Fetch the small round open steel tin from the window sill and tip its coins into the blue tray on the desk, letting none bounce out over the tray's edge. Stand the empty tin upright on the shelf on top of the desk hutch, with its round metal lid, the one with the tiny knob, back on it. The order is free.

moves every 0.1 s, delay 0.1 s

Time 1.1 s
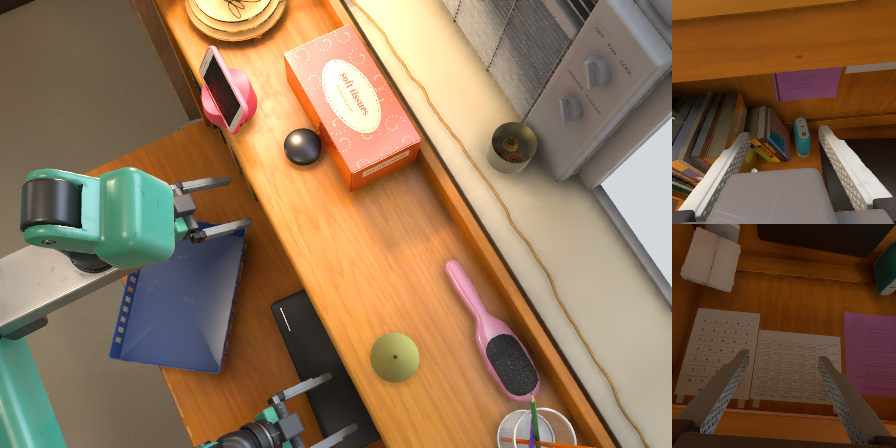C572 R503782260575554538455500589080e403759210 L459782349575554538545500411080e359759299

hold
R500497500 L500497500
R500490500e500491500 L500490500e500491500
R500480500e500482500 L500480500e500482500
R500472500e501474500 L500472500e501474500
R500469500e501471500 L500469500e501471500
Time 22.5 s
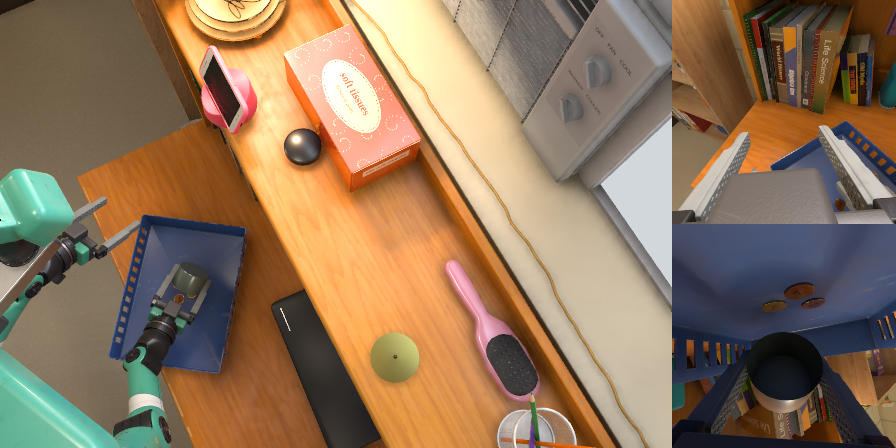C572 R419874338529542586412477541070e415803246 L392823360550554568581500441080e326800269

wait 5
R501500500
hold
hold
hold
hold
R500494500501501502500
R501487500501503506500
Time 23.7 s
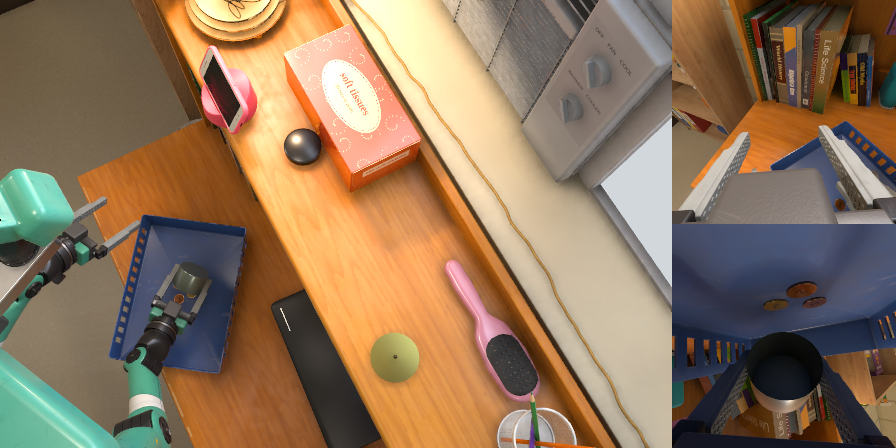C572 R419874338529541586411478540070e415803246 L392823360550554568581500441080e326800269

R503475500503507513500
R505462499506512521500
R509449498509517530500
R514441496511522538500
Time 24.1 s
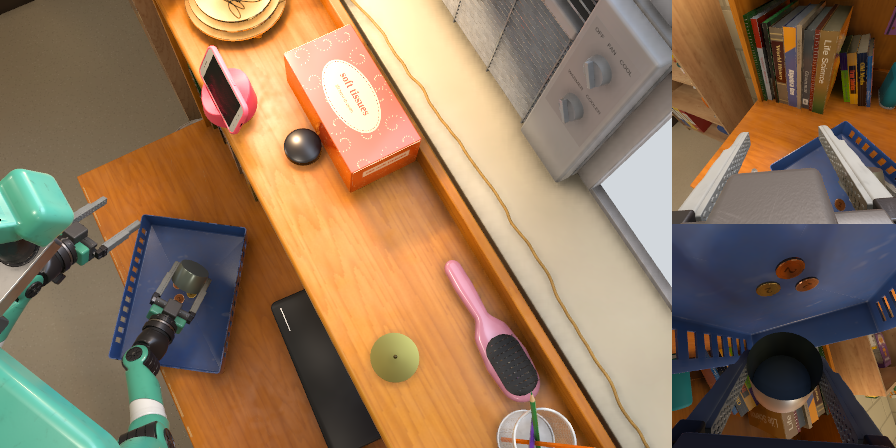C572 R420868338530542586417467545070e418804240 L392823360550554568581500441080e326800269

R518437495513526543500
R522437495515529545500
R524439495516530545500
R527442495516532544500
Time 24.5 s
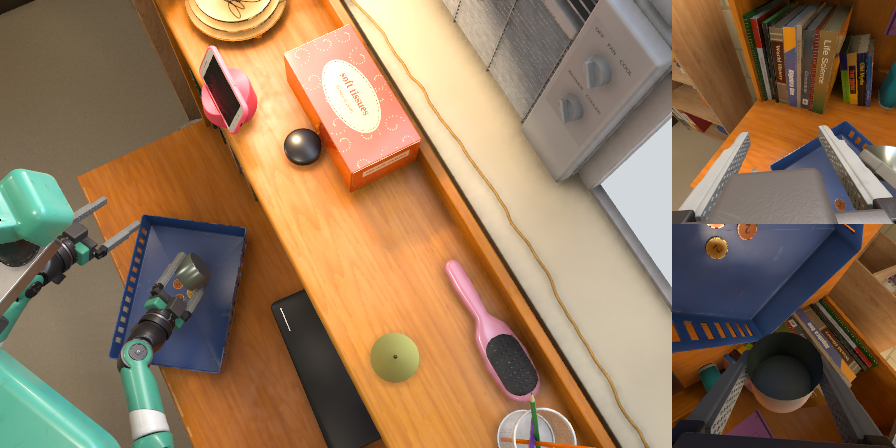C572 R425850337533545583451433556070e422805230 L392823360550554568581500441080e326800269

R528445495517532543500
R529448494518533542500
R530450494519534542500
R531451494519535541500
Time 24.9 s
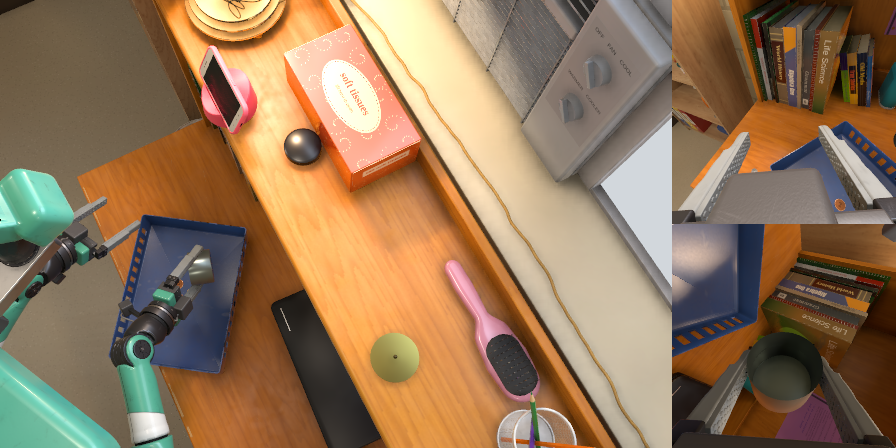C572 R434833335539548579507413549070e422805227 L392823360550554568581500441080e326800269

R531452494520535540500
R530453494520536539500
R530454493521536537500
R529455493522537537500
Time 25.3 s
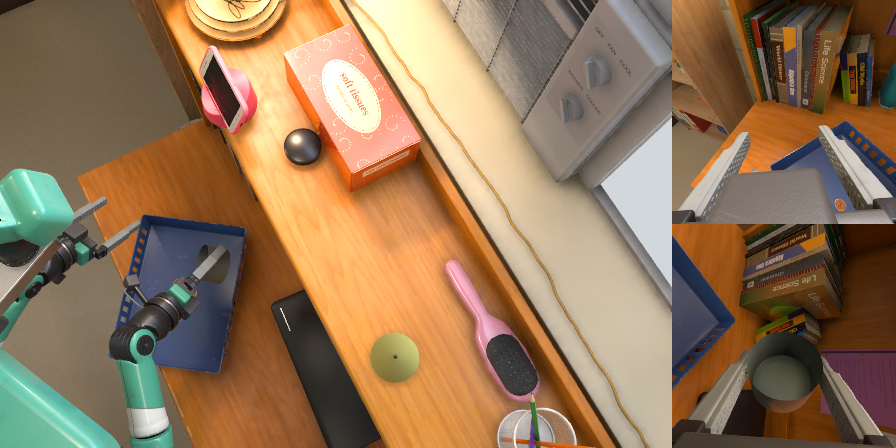C572 R443818333546550573557420519070e421805231 L392823360550554568581500441080e326800269

R529456493523537535500
R528456494524538535500
R526456494525538533500
R523456495525538532500
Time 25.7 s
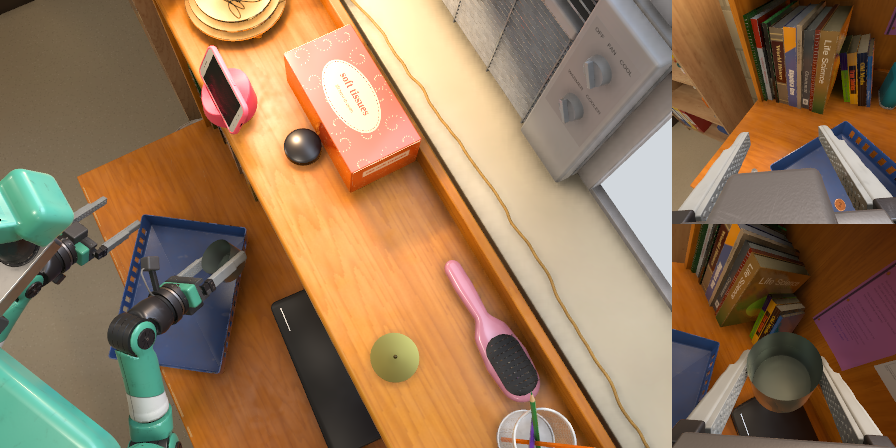C572 R452804331554553566582449474070e421804240 L392823360550554568581500441080e326800269

R518460495523534528500
R513465496520530523500
R508474497515523517500
R504482499510516512500
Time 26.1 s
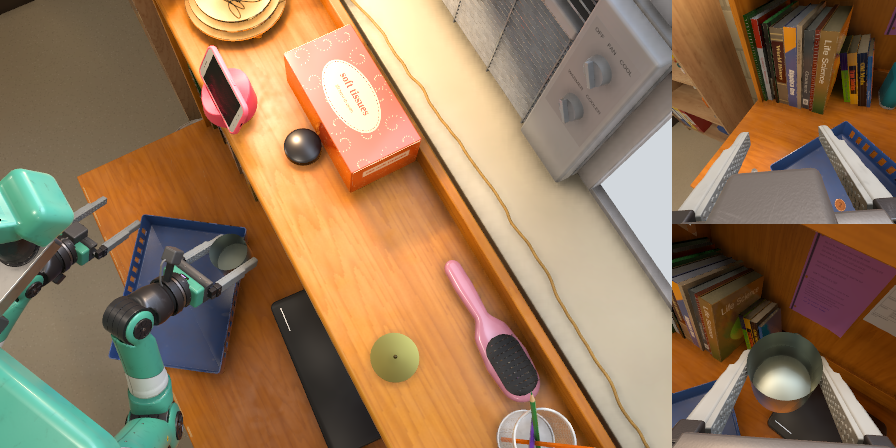C572 R458792329560555558575486436070e421801253 L392823360550554568581500441080e326800269

R502489500506509507500
hold
hold
hold
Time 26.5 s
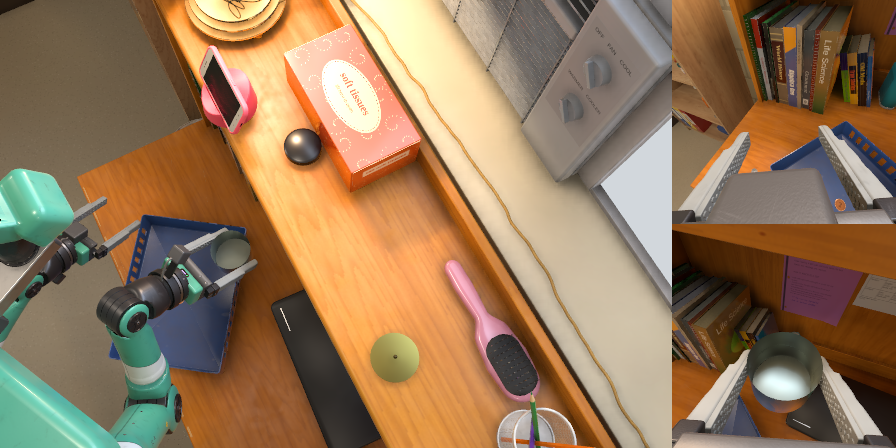C572 R459787329562556555566500425070e421799259 L392823360550554568581500441080e326800269

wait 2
R499497500 L500498500
R499493500e500493500 L500493500e500493500
R500486500e500486500 L500486500e500486500
R500479500e500478499 L500479500e500478500
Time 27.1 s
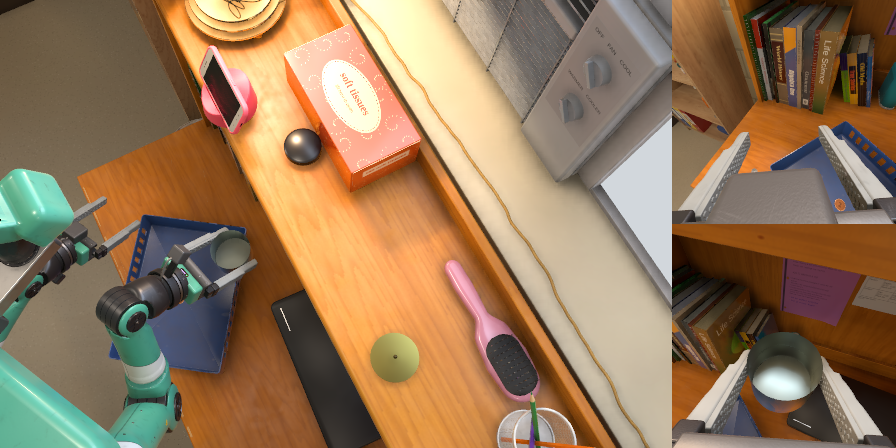C572 R459786329562556555566500425070e420799260 L391822360550554568581500441080e326800269

R500473500e500473501 L500473500e500474501
R500467500e500470505 L500467500e501472501
R500465500e500469505 L500465500e501472502
R500467500e500469504 L500467500e501472501
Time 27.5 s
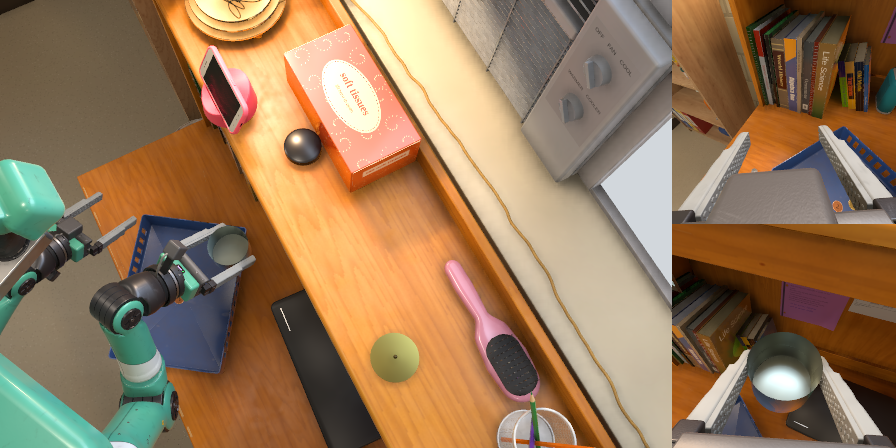C572 R459779329562556555566500425070e420792260 L391815360550554568581500441080e326793269

R500471500e500471501 L501471500e500471501
R500472500e500471500 L500472500e500471500
R500471500e500471500 L500471500e500471500
R500471500e500471500 L500472500e500471500
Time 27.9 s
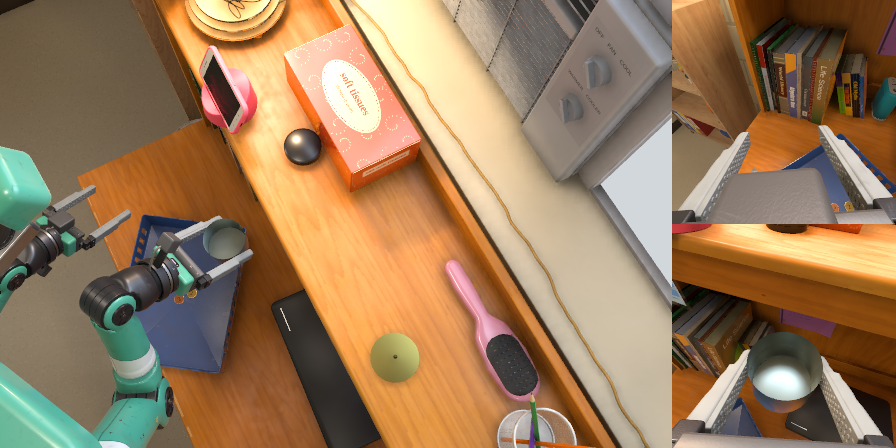C572 R459769329562556555566500425070e420782261 L392805360550554568581500441080e326784270

R500470500e500471500 L500471500e500471500
R500472500e500471499 L500472500e500471500
R500471500e500471500 L500471500e500471500
R500472500e500471499 L500472500e500471500
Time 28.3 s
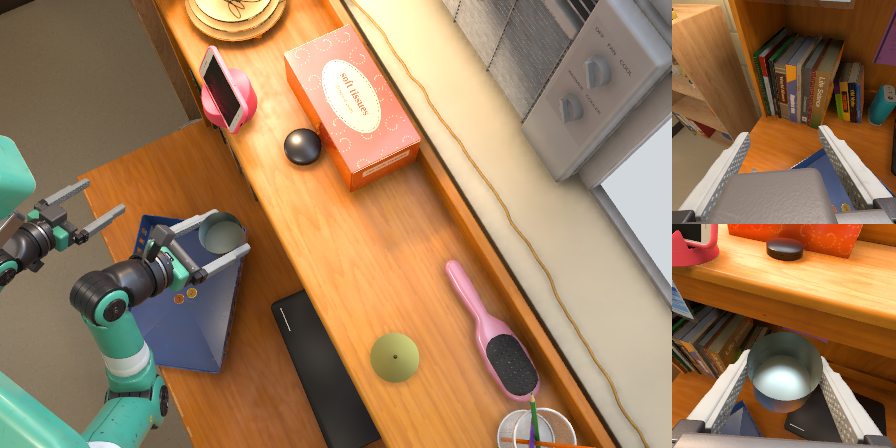C572 R459760329562556555566500425070e420774261 L392796360550554568581500441080e326776270

R500471500e500471500 L500471500e500471500
R500471500e500471500 L500471500e500471500
R500471500e500471500 L500471500e500471500
R500471500e500471500 L500471500e500471500
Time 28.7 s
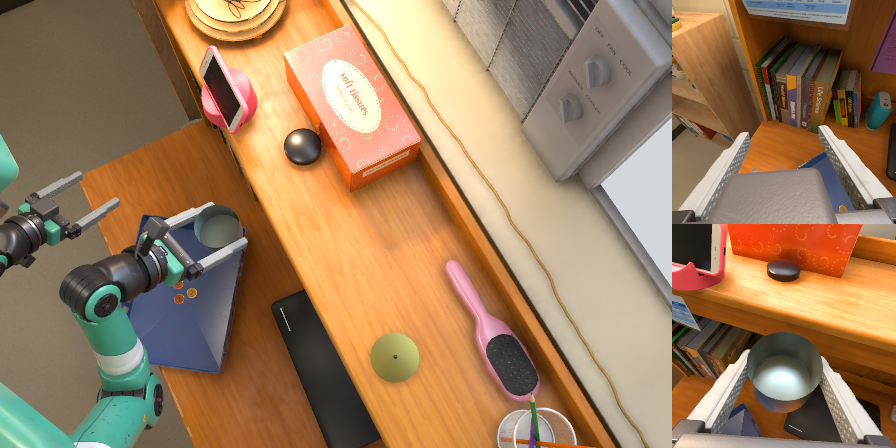C572 R459751329562556555566500425070e420765261 L392787360550554568581500441080e326767270

R500471500e500471500 L500471500e500471500
R500471500e500471500 L500472500e500471500
R500471500e500471500 L500472500e500471500
R500472500e500471499 L500472500e500471500
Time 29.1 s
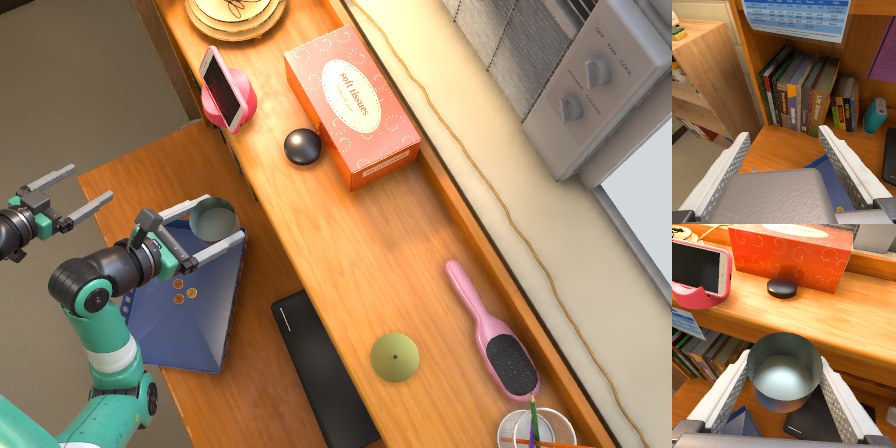C572 R459742329562556555566500425070e420756261 L392778360550554568581500441080e326758270

R500475500e500472496 L500475500e500471499
R500480500e500476494 L500480500e499473499
R500487500e500483495 L500487500e499481499
hold
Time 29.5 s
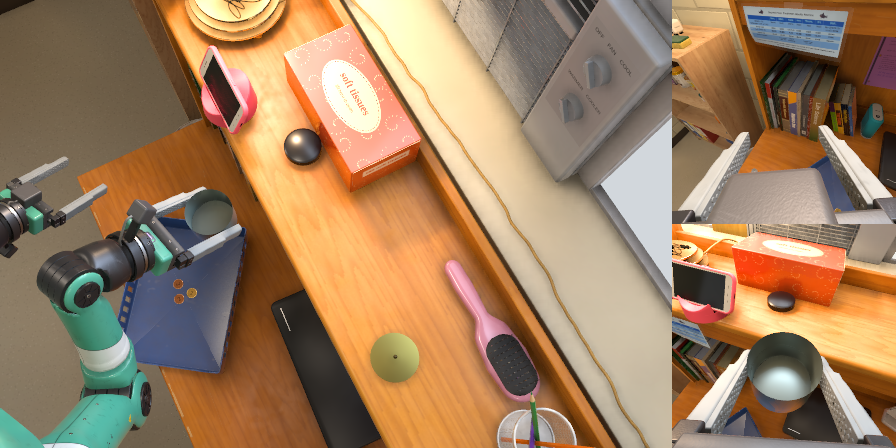C572 R459734329562556555566500425070e420747260 L392770360550554568581500441080e326749269

hold
hold
hold
R505499498500501500500
R511499496500502500500
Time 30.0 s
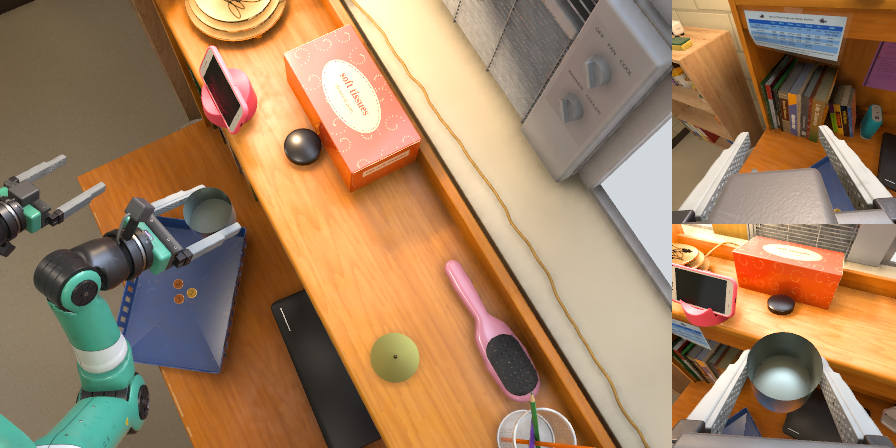C572 R459733329562556555566500425070e420745259 L392769360550554568581500441080e326746269

R523499491500505500500
R534499487500508500500
R549499481500511500500
R560499477500514500500
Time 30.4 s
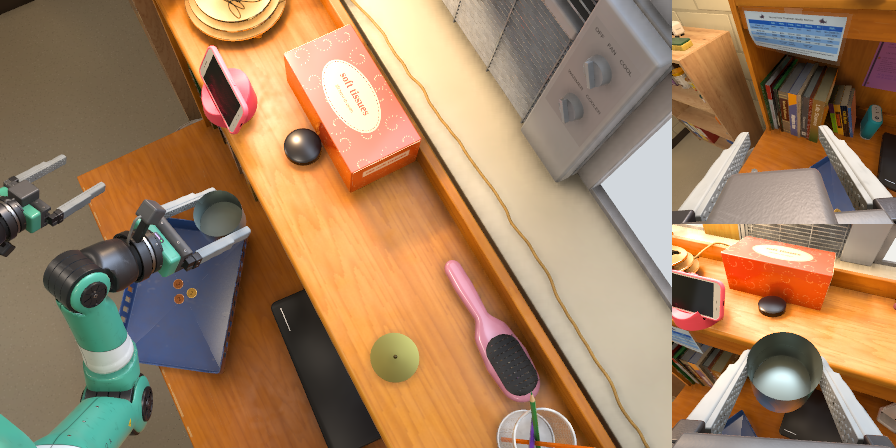C572 R464733327564556552563500422070e422745259 L392769360550554568581500441080e326746269

R567499474500515500500
R571499473500516500500
R573498472500516500500
R573498472500517499500
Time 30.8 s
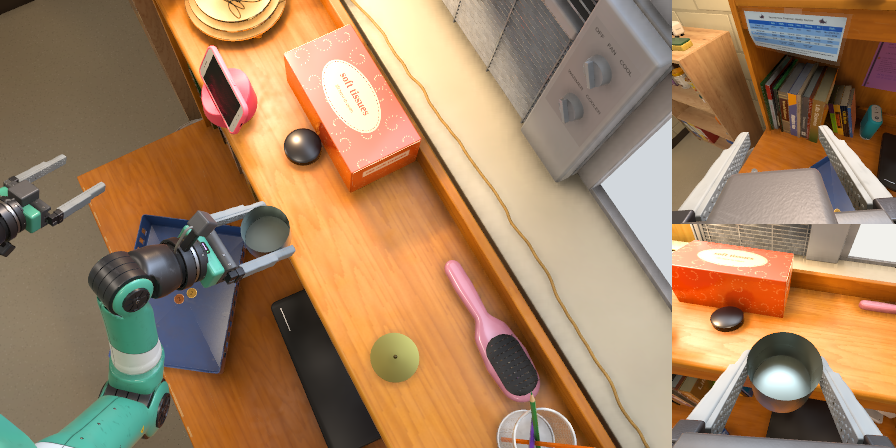C572 R483733320571557542551500414070e429745259 L392769360550554568581500441080e326746269

R573498471500517499500
R572500471500517499500
R567506473500515500500
R559513477500513500500
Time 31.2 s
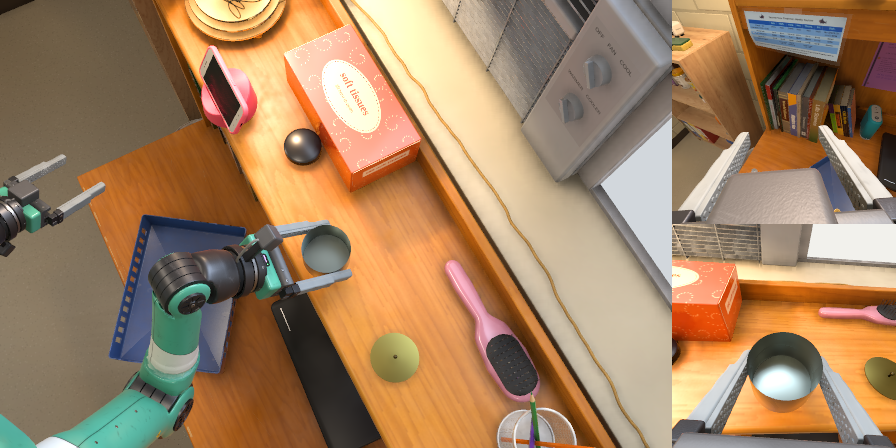C572 R505732311577556529535500406070e438743260 L392769360550554568581500441080e326746269

R545522483500510500500
R530528490
R517527495
R508522498
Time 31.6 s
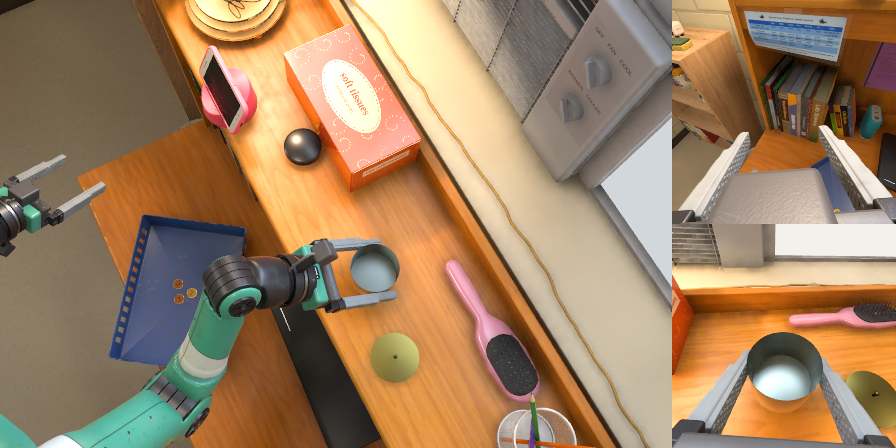C572 R521738305580557520524500403070e443742258 L392769360550554568581500441080e326746269

R503514499
R501509500500500500510
hold
hold
